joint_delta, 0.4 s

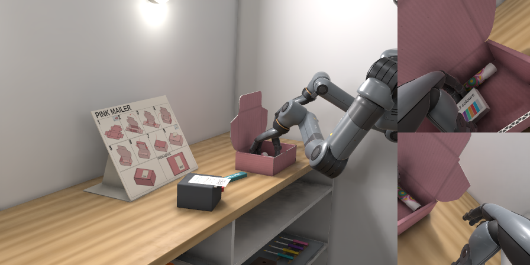R joints 6 28 -9 124 21 -84 17, 536 -251 971, 4 -1 -100, 99 13 4, 96, tips 17 -13 122, 29 106 123, 6 107 125, -18 107 121. L joints 24 16 -51 103 -1 -86 60, 528 -1 883, -3 1 -100, -100 -2 3, 49, tips 16 -11 124, 26 -77 124, 6 -76 122, -15 -78 121. Torso joints 703. Base. Camera -218 1747 1406, 50 -84 -22, -85 -52 2

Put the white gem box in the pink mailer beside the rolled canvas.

R507500499489502501499500t500500500i500499500m500500500r500500500 L503495507476529504490515t501503500i501487500m500487503r499491500 T499 B500500500
